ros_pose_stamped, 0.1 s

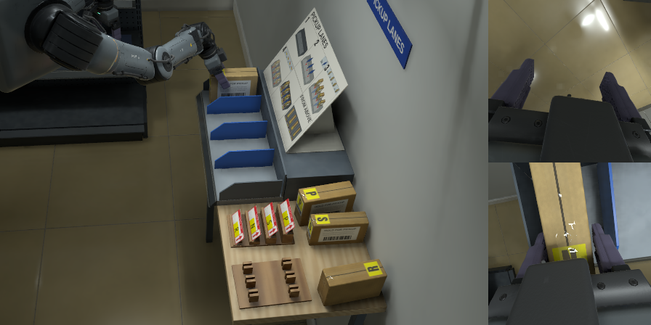R 690 -127 126, 35 -29 -89, -65 -76 0, 60. L 537 315 154, 0 0 -100, 0 -100 0, 94. Base. Camera -573 -1225 1397, 56 43 -71, 66 -75 7
right_pose: {position: {x: 0.6903, y: -0.1273, z: 0.1259}, orientation: {x: 0.913, y: -0.335, z: 0.220, w: 0.081}}
right_gripper: {position: 0.0601}
left_pose: {position: {x: 0.5369, y: 0.3148, z: 0.1536}, orientation: {x: 1.000, y: 0.000, z: 0.000, w: 0.000}}
left_gripper: {position: 0.0940}
base: {forward: 0.0000, left: 0.0000, turn_left: 0.000}

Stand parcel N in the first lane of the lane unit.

right_pose: {position: {x: 0.6902, y: -0.1274, z: 0.1252}, orientation: {x: 0.913, y: -0.335, z: 0.220, w: 0.080}}
right_gripper: {position: 0.0755}
left_pose: {position: {x: 0.5368, y: 0.3149, z: 0.1537}, orientation: {x: 1.000, y: 0.000, z: 0.000, w: 0.000}}
base: {forward: 0.0000, left: -0.0001, turn_left: 0.000}
